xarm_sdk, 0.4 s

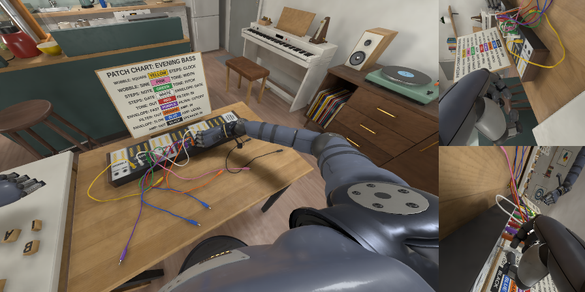R 598 -110 81, 78 50 -38, -54 84 0, 1, tips 18 35 106, 19 56 108, 7 45 63, -10 43 55, -22 42 50. L 505 440 176, 70 12 -70, -18 98 0, 10, tips 17 -29 107, 17 -65 107, 6 -43 74, -10 -40 66, -21 -40 59. Base. Camera 120 -29 605, 58 -24 -78, -38 -93 0
right.set_servo_cartesian([597.7, -109.9, 81.4, 179.5, 67.9, -148.0])
right.set_gripper_position(5)
right.move_thumb(17.9, 34.8, 106.1)
right.move_index(18.6, 55.7, 107.6)
right.move_middle(6.8, 45.1, 62.7)
right.move_ring(-9.8, 42.9, 55.3)
right.move_little(-22.1, 41.8, 50.3)
left.set_servo_cartesian([505.4, 440.0, 175.8, -179.6, 45.3, -169.4])
left.set_gripper_position(90)
left.move_thumb(17.0, -29.1, 106.6)
left.move_index(17.5, -65.2, 107.5)
left.move_middle(6.1, -43.4, 74.1)
left.move_ring(-10.3, -40.1, 65.9)
left.move_little(-21.3, -39.6, 59.1)
base.move(0.0, 0.0, 0.0)

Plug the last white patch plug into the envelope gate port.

right.set_servo_cartesian([597.3, -111.1, 76.8, 179.5, 67.9, -148.0])
right.set_gripper_position(0)
right.move_thumb(19.2, 42.5, 102.7)
right.move_index(20.7, 48.5, 103.4)
right.move_middle(6.8, 44.4, 62.5)
right.move_ring(-10.1, 43.0, 55.8)
right.move_little(-21.8, 41.8, 50.3)
left.set_servo_cartesian([505.6, 440.0, 175.7, -179.6, 45.3, -169.4])
left.set_gripper_position(93)
left.move_thumb(17.1, -29.1, 106.6)
left.move_index(17.3, -64.8, 107.3)
left.move_middle(6.1, -43.5, 74.3)
left.move_ring(-10.3, -40.0, 65.8)
left.move_little(-21.3, -39.6, 58.4)
